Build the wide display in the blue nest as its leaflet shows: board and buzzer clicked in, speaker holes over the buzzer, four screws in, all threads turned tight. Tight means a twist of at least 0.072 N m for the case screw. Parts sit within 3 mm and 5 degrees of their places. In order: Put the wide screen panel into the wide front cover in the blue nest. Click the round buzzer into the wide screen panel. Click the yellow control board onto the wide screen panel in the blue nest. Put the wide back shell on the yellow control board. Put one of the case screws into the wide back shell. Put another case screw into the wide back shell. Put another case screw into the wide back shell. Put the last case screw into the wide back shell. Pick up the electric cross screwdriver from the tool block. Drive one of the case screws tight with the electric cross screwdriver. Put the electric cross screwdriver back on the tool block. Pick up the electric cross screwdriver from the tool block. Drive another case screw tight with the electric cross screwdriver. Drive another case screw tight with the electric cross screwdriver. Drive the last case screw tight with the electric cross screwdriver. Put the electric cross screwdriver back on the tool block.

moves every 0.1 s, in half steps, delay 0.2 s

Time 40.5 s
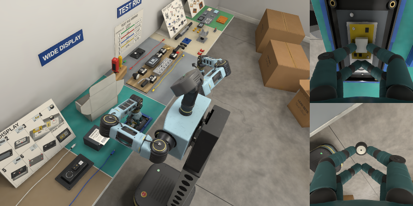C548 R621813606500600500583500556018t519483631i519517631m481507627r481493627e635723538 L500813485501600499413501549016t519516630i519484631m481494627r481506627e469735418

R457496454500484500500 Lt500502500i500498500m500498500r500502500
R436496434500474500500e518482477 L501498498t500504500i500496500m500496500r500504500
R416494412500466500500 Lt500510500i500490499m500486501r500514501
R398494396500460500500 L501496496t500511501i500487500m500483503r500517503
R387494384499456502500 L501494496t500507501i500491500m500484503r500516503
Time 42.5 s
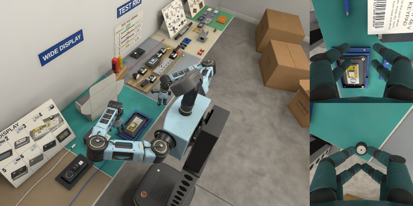C548 R544810530500600501494499600018t519483631i519517631m481507627r481493627e615736552 L470796453501600501414501550042t519529632i519471631m481471631r481529631e462726378

R384494381500454500500e318574489 L380502367499502502500
R390496387499456502500 L381502365499502502500
R407500401499462502500 L383504366499504502500
R426504420499470502500 L386506369
R450506447499480502500 L395512380
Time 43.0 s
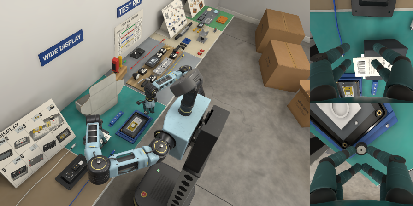C548 R520809507501600501463500593018t519483631i519517631m481507627r481493627e579754554 L445796427501600501414500552042t519529632i519471631m481471631r481529631e469727355

R472508470499488502500 L408516397
R488506485 L430518419497502503500
L452516444
L473510468
hold
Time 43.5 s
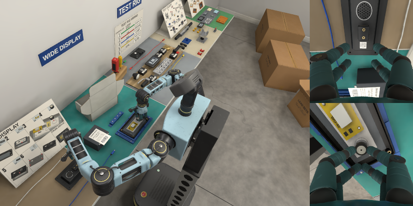C548 R509810495501600501450499587018t519483631i519517631m481507627r481493627e564759548 L424798404501600501415500553042t519529632i519471631m481471631r481529631e473730346

hold
hold
hold
hold
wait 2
R503500503 L504498501
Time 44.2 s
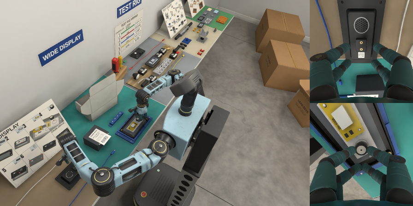C548 R509810495500600501450500586018t519483631i519517631m481507627r481493627e563759548 L421800400500600500416500553042t519529632i519471631m481471631r481529631e474731346

R505500504
hold
L504496501
hold
hold
hold
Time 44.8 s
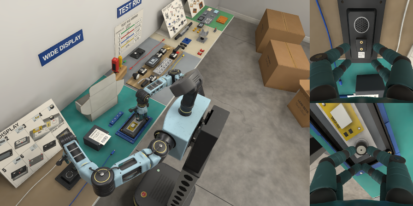C548 R509810496500600501450499586018t519483631i519517631m481507627r481493627e564759549 L421800400500600500416500553042t519529632i519471631m481471631r481529631e474731346

R502500501
R502502501
R502506501497500501500
R502508501
R501510503
R501510503
R504508501
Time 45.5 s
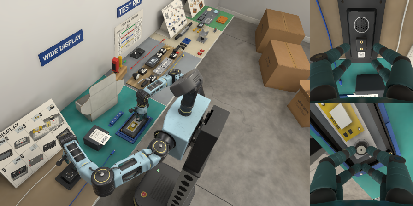C548 R509811496500600500450500586018t519483631i519517631m481507627r481493627e564759549 L421800400500600500416500553042t519529632i519471631m481471631r481529631e474731346

R504506501
hold
hold
hold
Rt500512495i500482493m500495498r500505498
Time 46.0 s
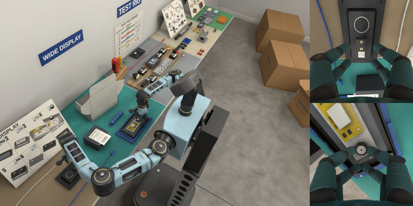C548 R509813496500600500450500586018t519483631i519517631m481507627r481493627e565759549 L421800400500600500416500553042t519529632i519471631m481471631r481529631e474731346

Rt500520491i500471486m500484492r500516492
Rt500526487i500463478m500477485r500523485
Rt500525487i500462477m500477485r500523485
Rt500526486i500461476m500477484r500523484
R502500501t500526487
R502502501
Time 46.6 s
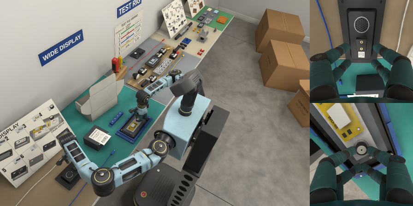C548 R509813496500600500450500586016t519485630i519517631m481505626r481495626e565759549 L421800400500600500416500553042t519529632i519471631m481471631r481529631e474731346

R502506501
R502508501
R502512501
R502514501
R502514501
